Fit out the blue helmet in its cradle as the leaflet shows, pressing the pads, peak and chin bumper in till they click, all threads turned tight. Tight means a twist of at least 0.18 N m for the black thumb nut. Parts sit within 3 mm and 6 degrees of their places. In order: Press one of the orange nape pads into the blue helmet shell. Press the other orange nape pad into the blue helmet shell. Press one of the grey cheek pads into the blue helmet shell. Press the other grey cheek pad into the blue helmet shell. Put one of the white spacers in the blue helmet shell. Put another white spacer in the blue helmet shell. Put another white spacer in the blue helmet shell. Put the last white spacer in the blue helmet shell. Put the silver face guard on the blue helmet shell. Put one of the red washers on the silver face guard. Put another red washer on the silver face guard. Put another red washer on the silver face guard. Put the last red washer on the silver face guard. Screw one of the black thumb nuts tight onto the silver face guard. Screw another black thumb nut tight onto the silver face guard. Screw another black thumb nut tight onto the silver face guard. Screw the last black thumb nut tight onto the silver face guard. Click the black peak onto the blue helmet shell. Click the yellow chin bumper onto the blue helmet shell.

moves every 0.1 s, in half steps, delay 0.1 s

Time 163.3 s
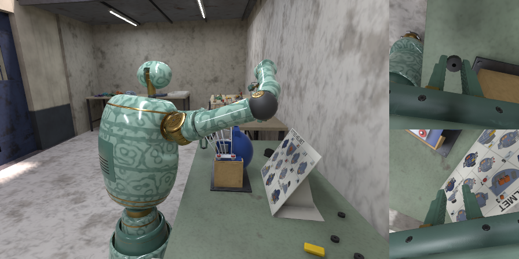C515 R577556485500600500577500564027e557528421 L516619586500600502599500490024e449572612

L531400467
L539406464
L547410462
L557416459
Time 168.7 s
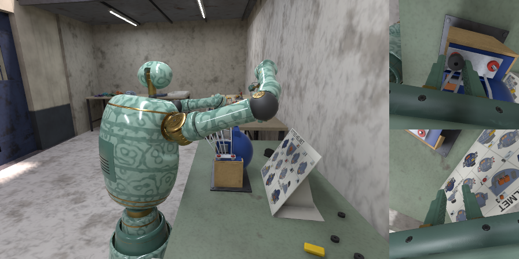C515 R577556485499600500577500564027e557528421 L538598567500600501600500490028e473554595

L510500541
L497500538
L483500514
L482500478
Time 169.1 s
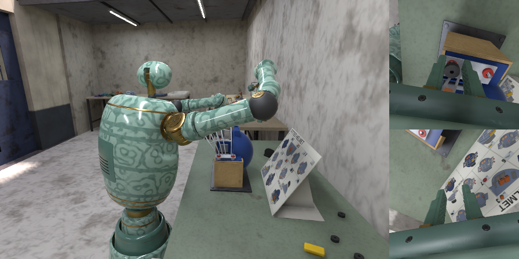C515 R577556485500600500577500564027e557528421 L539598572500600500599500490028e472555595

L490500457
L498500458
L506498481
L514498517
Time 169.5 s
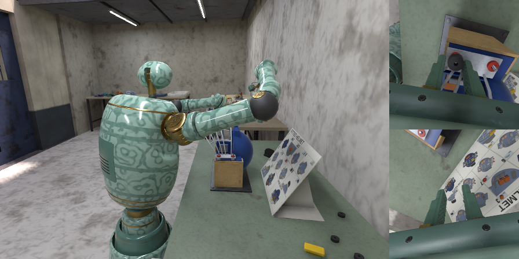C515 R577556485499600500577500564027e557528421 L538598567500600501600500490028e472554595

L510500541
L495500537
L485500513
L484500479
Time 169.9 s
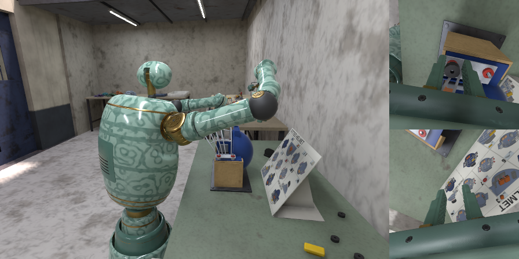C515 R577556485500600500577500564027e557528421 L538598572500600500599500490028e471554596

L490500457
L498500458
L509498483
L512498519
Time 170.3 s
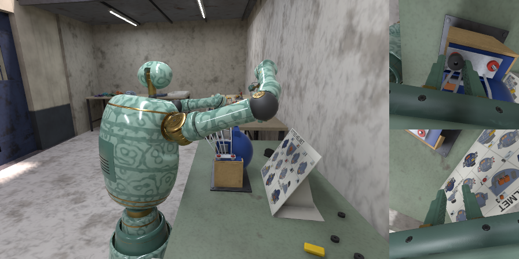C515 R577556485500600500577500564027e557528421 L538598566500600501599500490028e473554594

L510500541
L495500537
L485500513
L484500479
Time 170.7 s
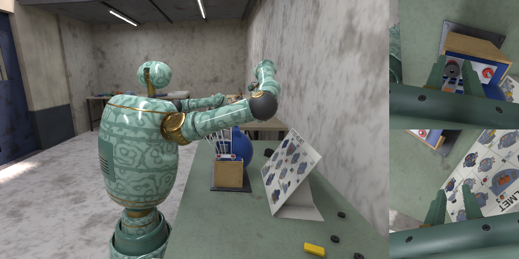C515 R577556485500600500577500564027e557528421 L539598572500600500599500490028e471554596

L490500457
L498500456
L506498481
L512498517
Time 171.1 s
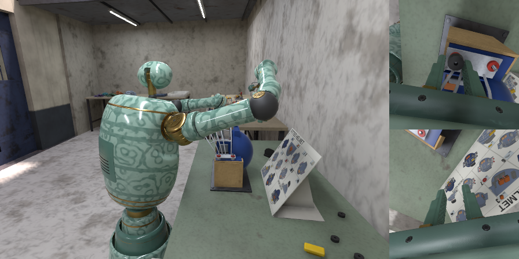C515 R577556485500600500577500564027e557528421 L538598566500600501599500490028e473554594

L510500541
L497500538
L485500515
L484500479e495506507
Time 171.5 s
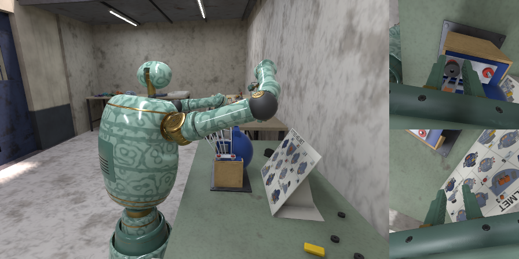C515 R577556485500600500577500564027e557528421 L539598572500600500599500490028e472554595

L488500457
L498500456
L506500481
L512500517
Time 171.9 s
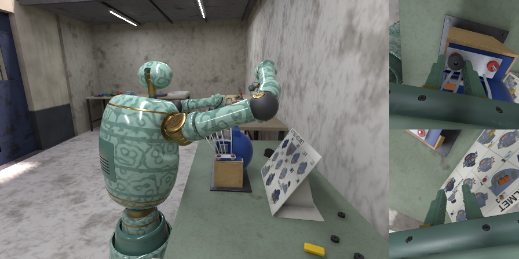C515 R577556485500600500577500564027e557528421 L538598566500600501600500490028e473555594

L510500543
L495500537
L485500513
L484500479
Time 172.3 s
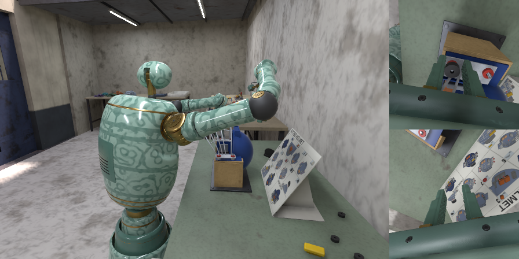C515 R577556485500600500577500564027e557528421 L538598572500600500599500490028e471555596

L490498457
L498498456
L506498481
L514500517
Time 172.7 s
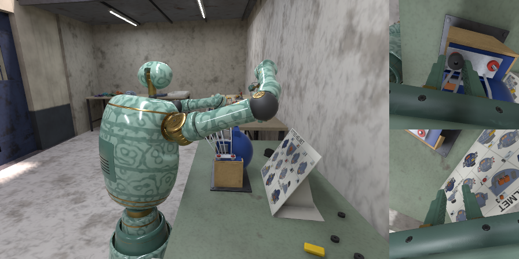C515 R577556485500600500577500564027e557528421 L538598566500600501600500490028e473554594

L510500543
L495500539
L483500512
L482498478
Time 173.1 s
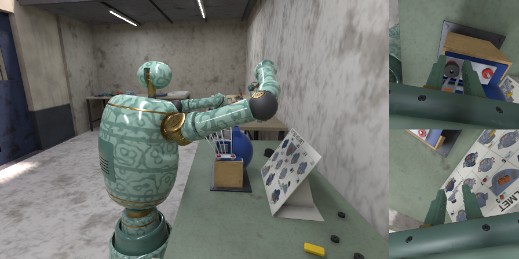C515 R577556485500600500577500564027e557528421 L539598572500600500599500490028e472555595

L490498457
L498498458
L508498481
L514498519
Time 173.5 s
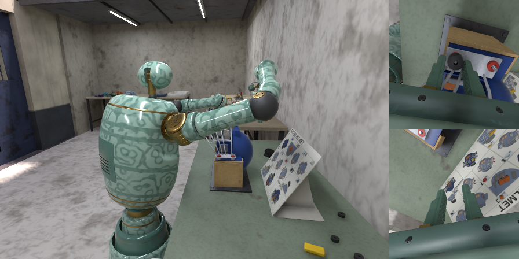C515 R577556485499600500577500564027e557528421 L538598567500600501599500490028e473554595

L510500541
L495500537
L485502513
L482500480
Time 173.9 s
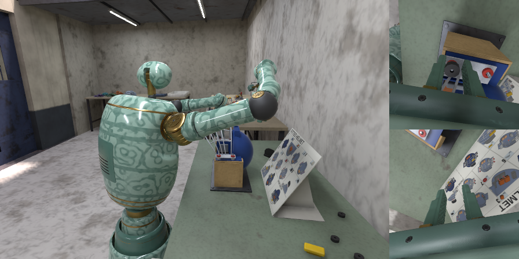C515 R577556485500600500577500564027e557528421 L539598572500600500599500490028e471555596

L488500457
L498500456
L508498479
L509498493
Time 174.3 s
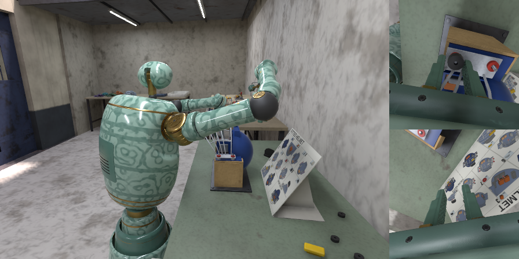C515 R577556485500600500577500564027e557528421 L538598566500600501599500490028e473554594

hold
hold
hold
L504500524
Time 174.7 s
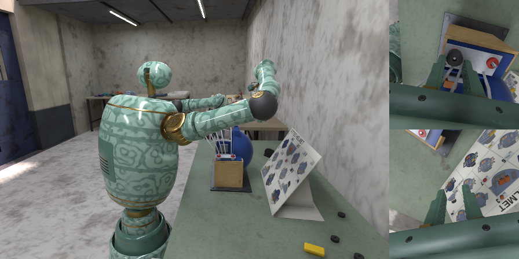C515 R577556485500600500577500564027e557528421 L539598566500600500599500490028e474554593

L506500544
L496500541
L485500515
L484500479
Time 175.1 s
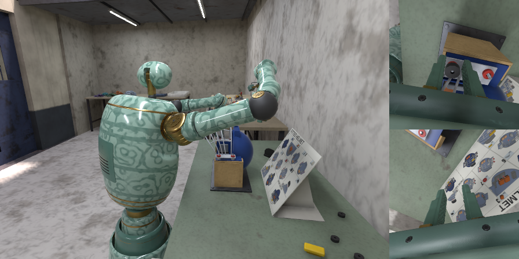C515 R577556485499600500577500564027e557528421 L538598572500600500599500490029e471555596

L488500457
L498500458
L509498483
L512498517
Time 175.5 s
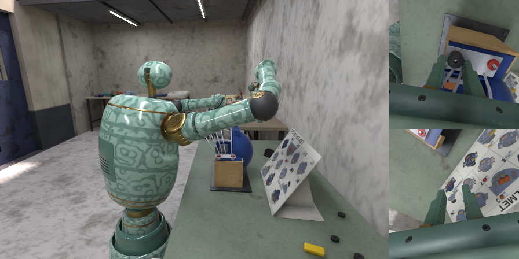C515 R577556485500600500577500564027e557528421 L538598566500600501599500490028e473554595

L510500541
L495500539
L483500516
L482500480
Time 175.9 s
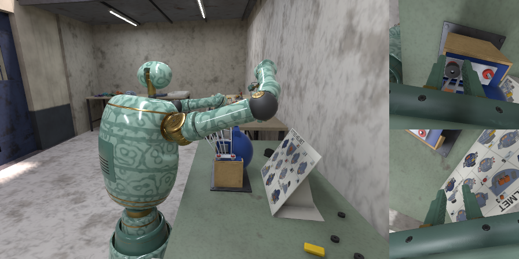C515 R577556485499600500577500564027e557528421 L538598572500600500600500490030e471554596

L488500457
L498498456
L508498477
L513498515
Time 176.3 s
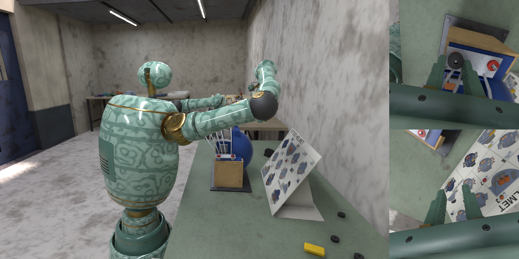C515 R577556485500600500577500564027e557528421 L539598566500600501599500490028e473554594

L510500541
L495500539
L485500517e485510517
L482500480
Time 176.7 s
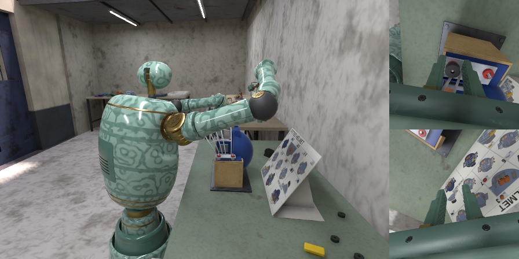C515 R577556485500600500577500564027e557528421 L539598572500600500599500490028e472554595

L488500455
L498500454
L505500465
L511498511
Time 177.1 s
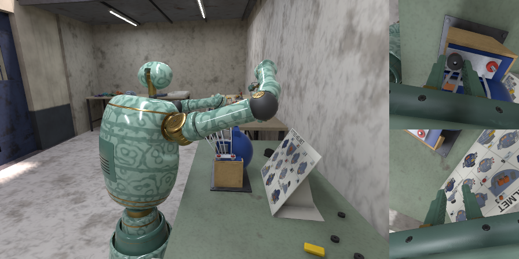C515 R577556485500600500577500564027e557528421 L538598566500600501600500490028e473555594

L510502541
L498502540
L485500517
L484498479
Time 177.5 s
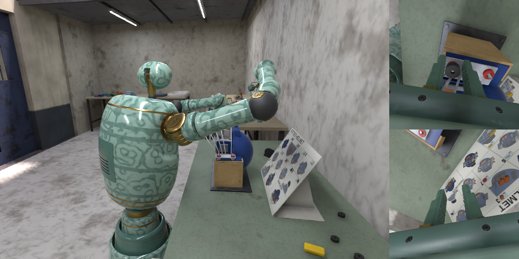C515 R577556485499600500577500564027e557528421 L539599572499600500600501490028e472555595

L490498457
L498498456
L506498475
L511498515
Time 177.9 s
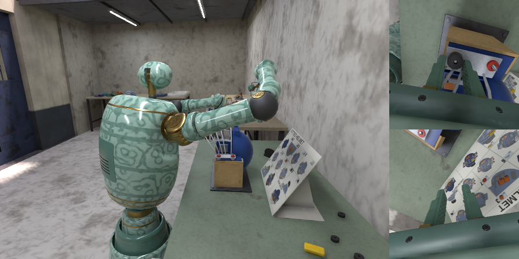C515 R577556485500600500577500564027e557528421 L538598566500600501600500490028e473555595

L510500539
L501500528
L494500499500494500500
L493500485500472500500
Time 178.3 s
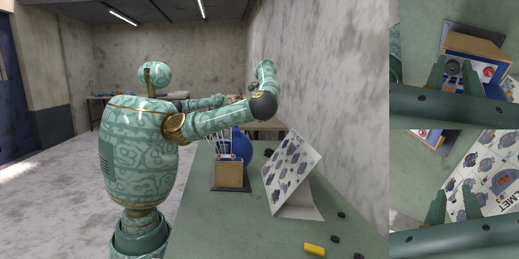C515 R577556485500600500577500564027e557528421 L539598571500600500600500490028e473555595

L495498490502450500500
L498500498500458500500
hold
hold
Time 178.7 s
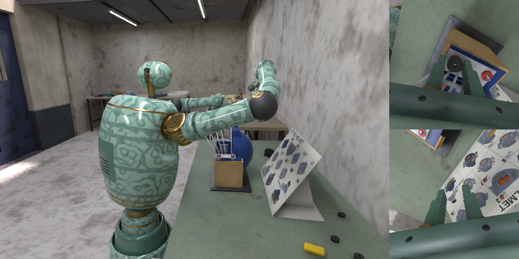C515 R577556485500600500577500564027e557528421 L538598569500600500599500516028e472552595

L500498500500500500472
hold
hold
hold
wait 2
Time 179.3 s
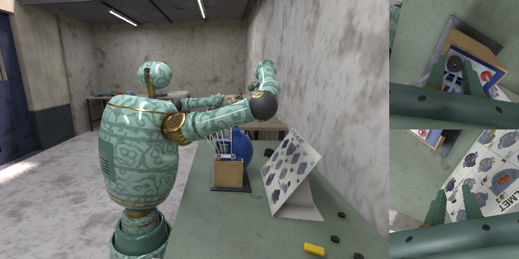C515 R577556485500600500577500564027e557528421 L539598569501600500599499516024e472552595

L496500500500504502500
L496500500500522502500
L496500500500542500500
L498500500500554500500
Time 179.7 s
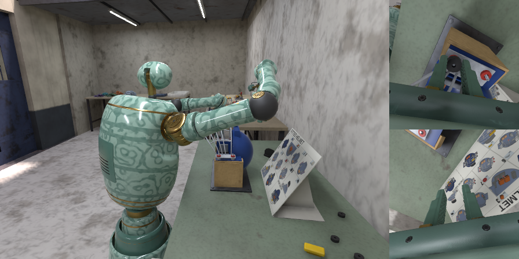C515 R577556485500600500577500564027e557528421 L539598569500600500599500511023e472553596

L498500500500556500500
L498500500500554500500
L498500498502548500500
L498500498502532500500
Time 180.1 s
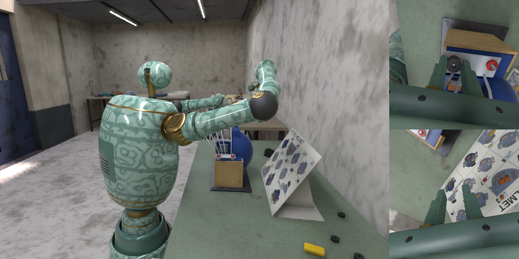C515 R577556485499600500577500564027e557528421 L539598569500600500596500472024e473556595

hold
hold
R505512486500504500500 L496500500500504500510
R513526467500512500500 L496496500
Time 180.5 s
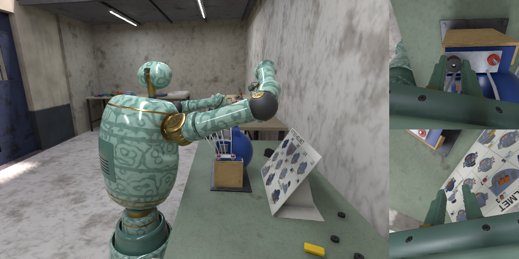C515 R577556485500600500577500564027e557528421 L539598569500600501594500465024e473557595

R523544440500522500500 L496482498500504500500
R527554419500528500500 L496462500500506500500
R528560405500534500500 L483440516506514499500
R525556401500536500500 L467426533510524497500
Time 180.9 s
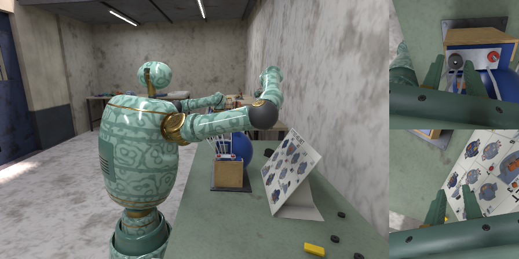C515 R581565474499600500585500553027e554535412 L538595569501600501593500462034e472554595

R523552402500536500500 L448428549512530495500
R523546400498534500517 L435440558509528493500
R525544395498532500500 L425452565508524495500e427484559
R527538395498530500500 L424460567508522497500
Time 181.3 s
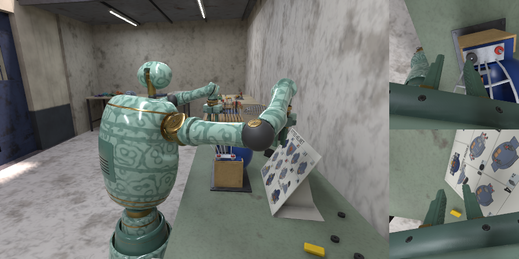C515 R587576453499600501595500530042e547548399 L528580578505600508584500446034e463546604

R531540397500530500500 L421466565506518497500
R535542398500530500500 L420468565506516497500e406480549
R544546404498530500500e474514480 L416470568504514498500e403480543
R552550409498530498500 L416472566504512498500e403486535
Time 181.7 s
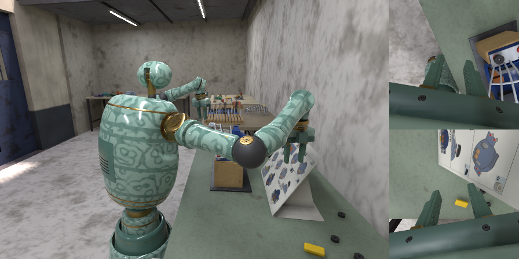C515 R593584432499600502600501508044e540557391 L512573591509599511576500435034e446543614

R561554418498530498500 L417472564504512498500e400488529
R568558426498528498500 L419472563504512498500e401488521
R570564433498526498500 L417472564502510498500e403494515
R569568440500526498500 L415470564502510498500e400490507
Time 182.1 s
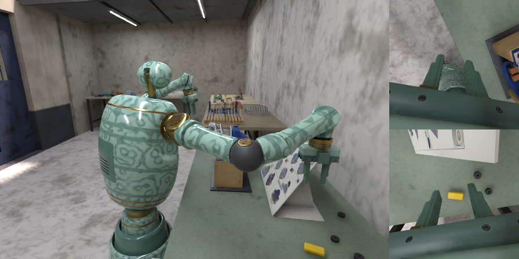C515 R605596415499600501599501487044e539557391 L495567604513598513570500428034e426541621

R560578450500524498500e520490516 L415470564504512498500e404492501
R551588459498522498500e535484533 L417468562504512498500e407494494
R532598477498518498500e522490524 L423468559504514496500e415498492
R517596490500514498500e522500526 L429468555504514496500
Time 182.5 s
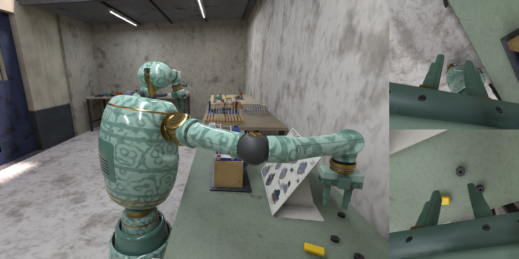C515 R617613404499600501595502470044e545554396 L478560617517598514563500423034e405540621

R506578499500508498500e514510517 L445476541504514496500
R504552502500504498500 L466484527504510498500
R502526504 L485492513502506500500
R502508502 L494496505
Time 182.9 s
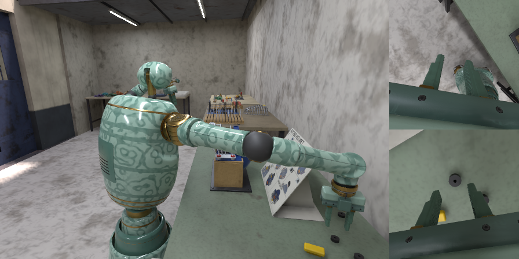C515 R619629402499600500593501463044e549555400 L466555626521597514556500417034e394541619

L498500500500500500500
hold
hold
hold
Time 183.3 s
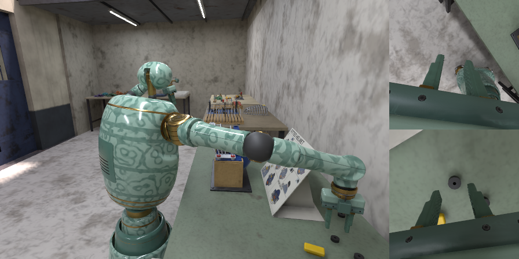C515 R619630402500600500593501463044e549555401 L465555627521597514555500416034e393541619

L502498498
hold
hold
hold
R500516498
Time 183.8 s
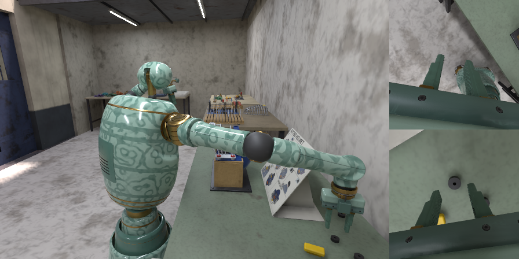C515 R619630402500600500593501463044e549555401 L465555627521597514555500416034e393541619

R500534496
R498544496
R500544498
R500534500
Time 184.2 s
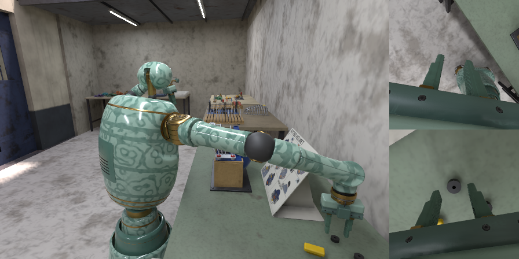C515 R619636402499600500593501463044e551556403 L465555627521597514555501416034e393541619

R500524500
hold
hold
R500500498
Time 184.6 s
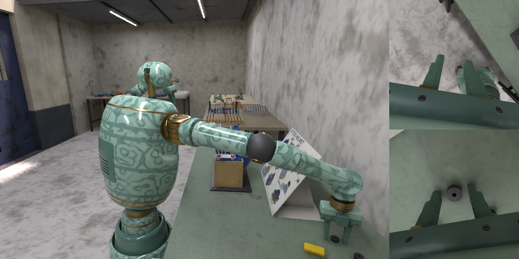C515 R619641402499600500593501463044e552558405 L465555627521597514555500416034e393541619

R500500498500500498460
R500500500500500500460
R500498500500500500467
hold
